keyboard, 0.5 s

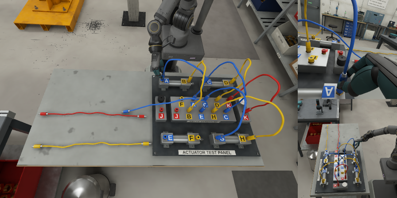R 96 566 414, 46 83 -31, -45 -8 -89, 2, tips 14 29 104, 13 49 106, 6 38 53. Base. Camera 1482, 5 89 44, 100 -5 0

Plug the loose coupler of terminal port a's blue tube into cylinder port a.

> d1 f9 x2 thumb -2 -1 1
